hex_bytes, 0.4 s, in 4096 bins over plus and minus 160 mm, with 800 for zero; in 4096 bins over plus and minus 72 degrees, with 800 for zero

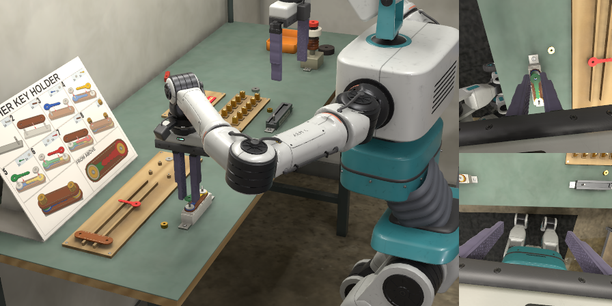R 128 697 1736, 0 100 0, 50 0 86, 128. L -114 894 1469, 0 100 0, -93 0 38, 21. Base. Camera 963, -1 47 88, 100 3 0

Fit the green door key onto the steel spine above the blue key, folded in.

8008008008008008000008057FD860800800800E1A800800800
